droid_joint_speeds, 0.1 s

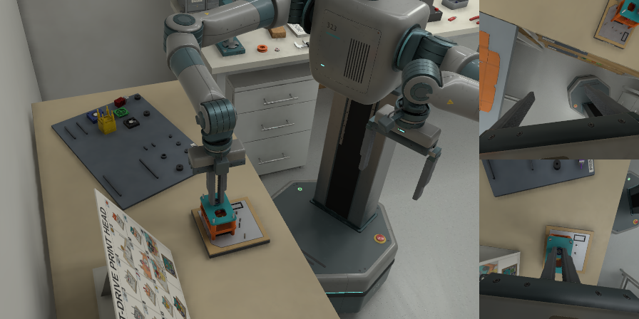R joints 94 10 -96 76 -85 86 4, 669 9 101, -1 -1 -100, -88 48 0, 12. L joints 110 66 -88 125 109 -102 61, 454 347 251, 0 0 -100, 0 -100 0, 128. Torso joints 645. Base. Camera 1342 647 1043, -58 -49 -66, -67 74 4

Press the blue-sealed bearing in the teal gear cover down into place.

[-0.05, 0.00, -0.02, -0.01, -0.03, -0.04, 0.00, 0.90, -0.01, -0.01, 0.00, -0.02, -0.01, 0.00, -0.01, 0.00, -0.001, 0.000, 0.000, 0.00]
